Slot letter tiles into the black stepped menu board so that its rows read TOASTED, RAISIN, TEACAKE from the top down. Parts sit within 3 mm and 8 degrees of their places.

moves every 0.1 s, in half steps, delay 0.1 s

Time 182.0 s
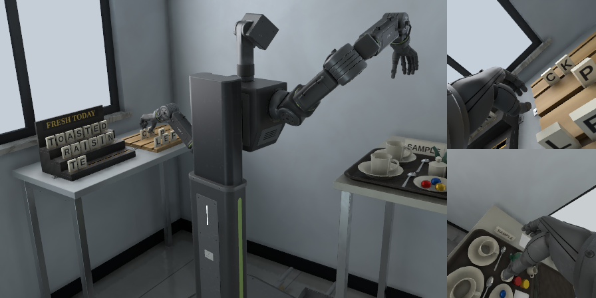C519 R651576658500600500570500571081t513490603i518589604m503590605r489590602l476588586e587556591 L403660799462589526572546448021t512477604i520444606m505444606r492466555l482467550e483676739

L574498624
L574498626
L574500624
L574504622
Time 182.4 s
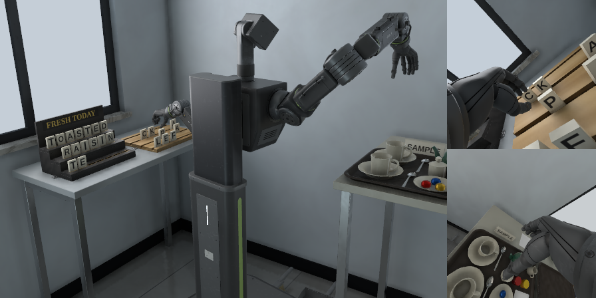C519 R651576659500600500570500571081t513490603i518589604m503590605r489590602l476588586e587556591 L416660821462589526572546448021t512477604i520444606m505444606r492466555l482467550e492672751

L572508618
L566514606502502502500
L555520588
L542520563
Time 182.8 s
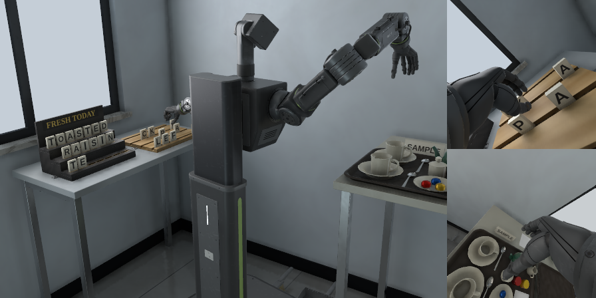C519 R651576659500600500570500571081t513490603i518589604m503590605r489590602l476588586e587556591 L427661838462589526572546448021t512477604i520444606m505444606r492466555l482467550e499666760

L527516541
L515510524
hold
hold
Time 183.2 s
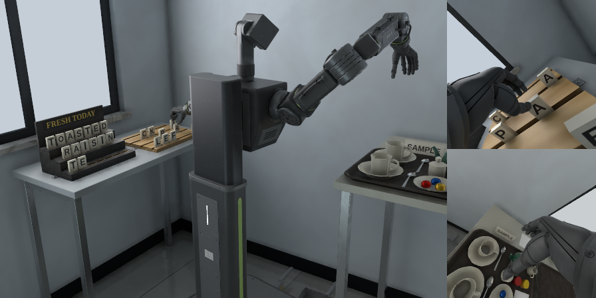C519 R651576659500600500570500571081t513490603i518589604m503590605r489590602l476588586e587556591 L433664848461588527571547448021t512477604i520444606m505444606r492466555l482467550e501663763

L500500500
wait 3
L498500498
L496500496
hold
hold
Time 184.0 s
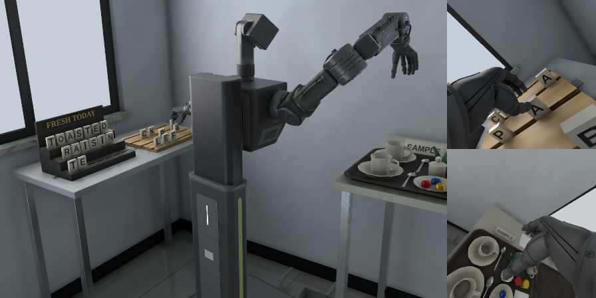C519 R651576659500600500570500571081t513490603i518589604m503590605r489590602l476588586e587556591 L434664849462588528571547448021t512477604i520444606m505444606r492466555l482467550e501663763

hold
hold
L498512498
L498524498t500498501i500504500m500504500
L498534498t500496501i500506500m500506500
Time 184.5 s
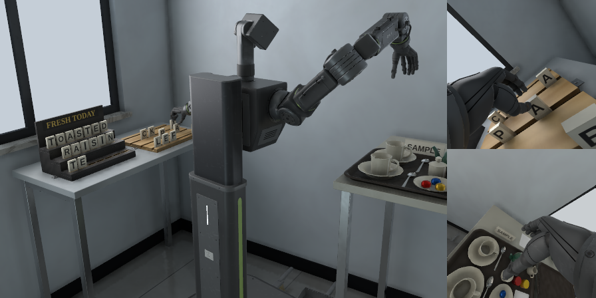C519 R651576659500600500570500571081t513490603i518589604m503590605r489590602l476588586e587556591 L434665849462588528571547448021t512477604i520444606m505444606r492466555l482467550e501663763

L498536498t500495500i500506500
L498530498t500494500i500506500m500506500
L500520498t500494500i500506500m500506500
Lt500499500i500503500m500506500
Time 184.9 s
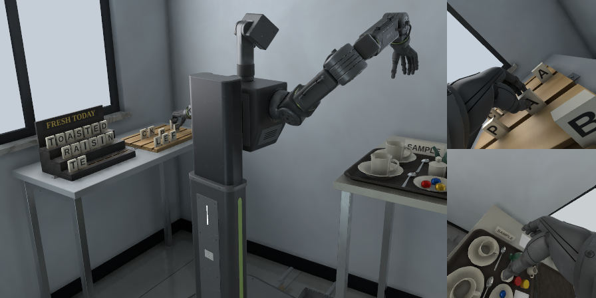C519 R651576659500600500570500571081t513490603i518589604m503590605r489590602l476588586e587556591 L433669849462588528571547448012t512474605i520450606m505449606r492466555l482467550e501665761

Lt501494498i499504498m500503498l500500499
Lt502487495i498507497m500505496r500500498l500500498
L496502500t502481493i498508496m500507495l501500498
L496490500t502483494r500500497l501500498
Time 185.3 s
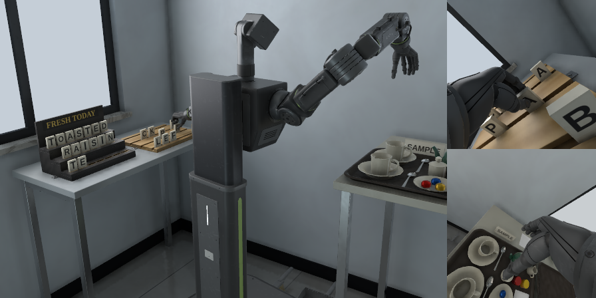C519 R651576658500600500570500571081t513490603i518589604m503590605r489590602l476588586e587556591 L434671849462588528571547448007t512472605i520452606m505452606r492466555l482467549e501665761

L496472500l501500498
L498440500r500500498
L496414496t502484494r500500498l500500498
L487402480
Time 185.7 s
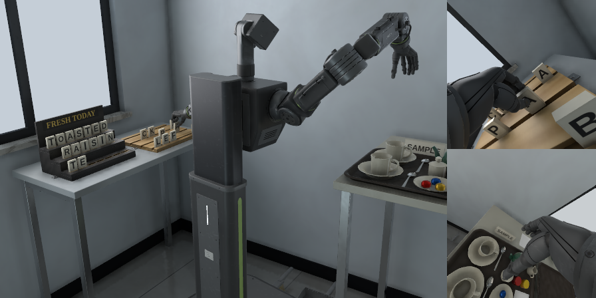C519 R651576659500600500570500571081t513490603i518589604m503590605r489590602l476588586e587556591 L434667849462588527571547448006t512471604i520452605m506452605r492466552l483467547e501664762

L475406457r500500498l500500498
L459432425
L445460400r500500498l500499498
L434484382
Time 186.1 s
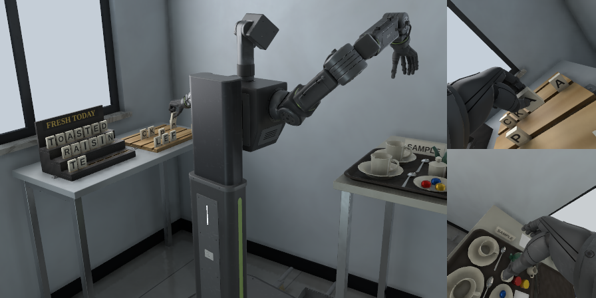C519 R651576659500600500570500571081t513490603i518589604m503590605r489590602l476588586e587556591 L431653844462588528571547448006t512471604i520453605m506452605r492467550l482467545e501662765

L430496374
L428500370i499507498r500499499l500499499
L426502370
L426502370498498500500
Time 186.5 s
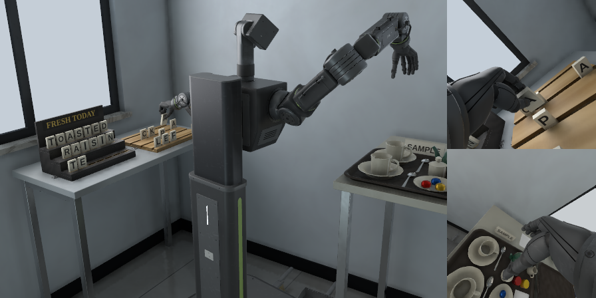C519 R651576659500600500570500571081t513490603i518589604m503590605r489590602l476588586e587556591 L420651825462588528571547448006t512471604i520452605m506452605r492466548l482466544e496668758

L426502368496498502500
L428502368r499499499
L428502370494498504500
L428502372494498504500
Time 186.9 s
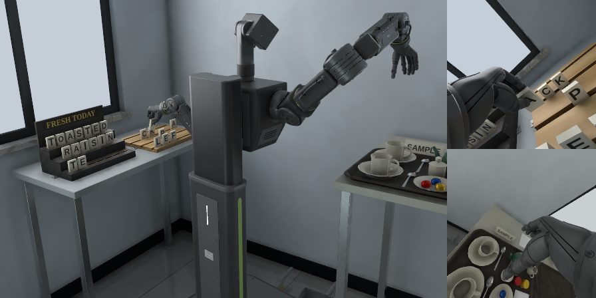C519 R651576659500600500570500571081t513490603i518589604m503590605r489590602l476588586e587556591 L408652804461588527571547448006t512471604i520453605m506452605r492465548l482465543e488673749

L426504372494498504500
L424506372494496504500
L422510375492496504500
L420512377492496504500
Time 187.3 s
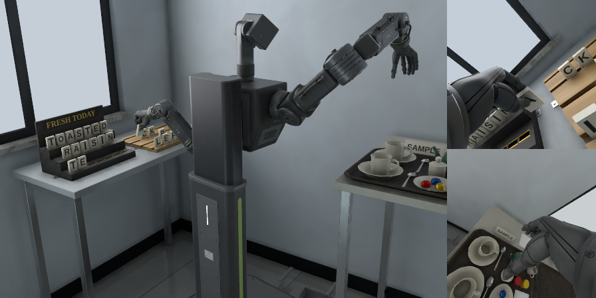C519 R651576659500600500570500571081t513490603i518589604m503590605r489590602l476588586e587556591 L397653784459588524571547447006t512471604i520453605m506452605r491465547l482465543e479676739

L416516379492498504500
L416518381494498504500
L414518381496498504500
L416518381496498504500
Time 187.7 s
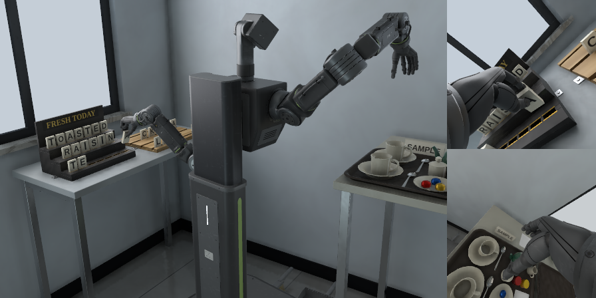C519 R651576658500600500570500571081t513490603i518589604m503590605r489590602l476588586e587556591 L384655764457588520570547446006t512471604i520453605m506452605r491465547l482465543e470677726

L414520381496498504500
L416522381e456482429
L416524385e458480437
L425524396
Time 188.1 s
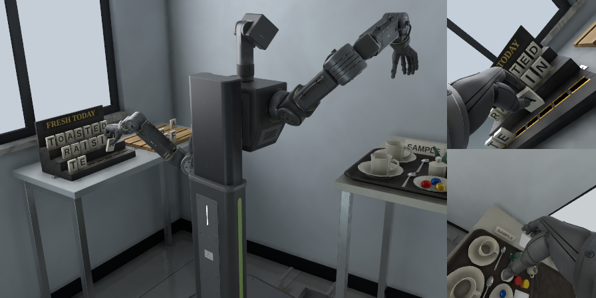C519 R651576658500600500570500571081t513490603i518589604m503590605r489590602l476588586e587556591 L372658748456588519570547445006t512471604i520453605m506452605r491465547l482465543e462675714

L435522412
L452518436
L466514455t503484494r500499500
L481508477
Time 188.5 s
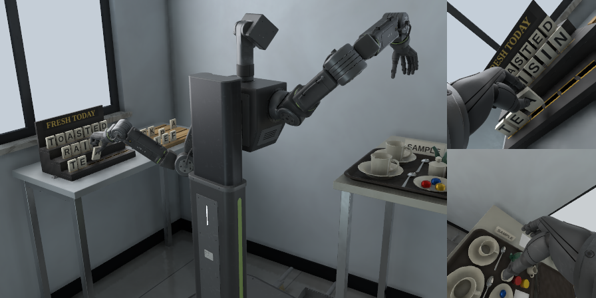C519 R651576658500600500570500571081t513490603i518589604m503590605r489590602l476588586e587556591 L359662730456588519570547446006t512471604i520453605m506452605r491465547l482465543e457671705

hold
hold
hold
hold
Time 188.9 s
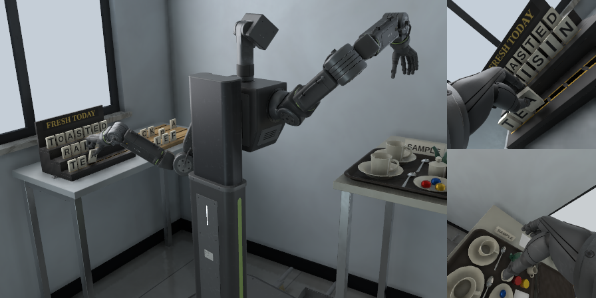C519 R651576658500600500570500571081t513490603i518589604m503590605r489590602l476588586e587556591 L356663727455588518570547446006t513471604i520452605m506452605r491464547l482465543e456671704

hold
hold
L502500504
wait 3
L500500502
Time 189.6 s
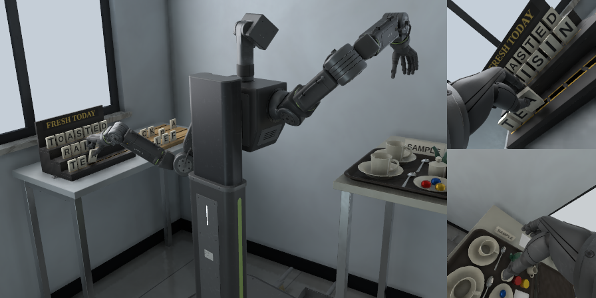C519 R651576658500600500570500571081t513490603i518589604m503590605r489590602l476588586e587556591 L357663728455587518570547446006t513471604i520452605m506452605r491464547l482465543e456671704

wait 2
L490500506502500498500
L482502509502502496500
L484504509
L494508506502502498500
L504510504
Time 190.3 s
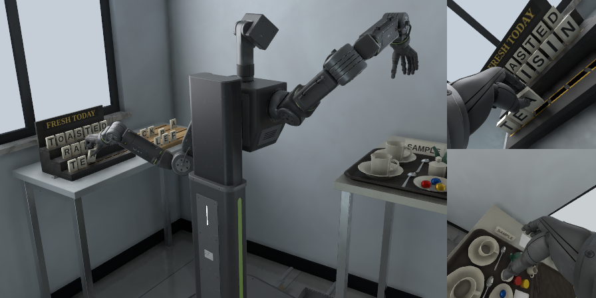C519 R651576658500600500570500571081t513490603i518589604m503590605r489590602l476588586e587556591 L355664728457588519570546446006t513471604i520452605m506452605r491464547l482465543e454670704

L508512502
L510512502
L508512502
L498514502504502496500
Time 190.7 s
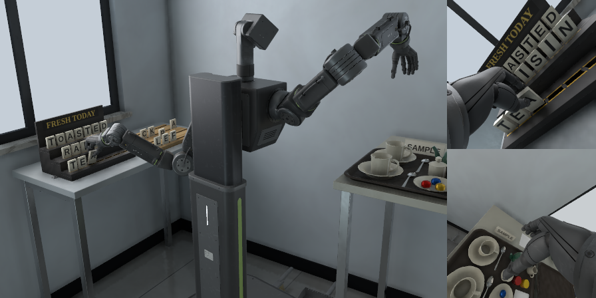C519 R651576658500600500570500571081t513490603i518589604m503590605r489590602l476588586e587556591 L355665729457588520570547446006t513471604i520452605m506452605r491464547l482465543e455670704

L488516502508504490500m499506497
L480518503511504484500e474490503
L478516501511504484500e470488503
L484512501510502488500
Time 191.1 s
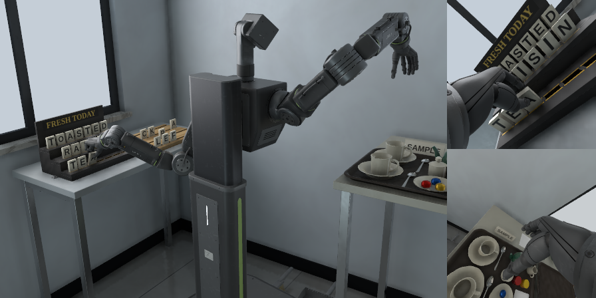C519 R651576658500600500570500571081t513490603i518589604m503590605r489590602l476588586e587556591 L355668729461589524571546446006t513470604i520452605m506452605r491464547l482465543e454670704

hold
hold
hold
hold
